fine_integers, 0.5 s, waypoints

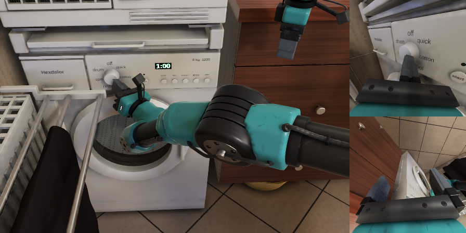R 510 -146 926, 0 0 -100, -15 99 0, 94. L 932 58 750, 95 -23 20, -18 -96 -22, 0. Camera 345 618 1309, 42 -63 -65, -83 -56 0
50952,-14617,92610,-2389,31321,12,9400,93159,5825,75012,19319,-4560,24263,0

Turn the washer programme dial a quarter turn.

50967,-14633,92591,-2392,31324,13,9400,92555,5841,74613,19387,-4572,24184,36
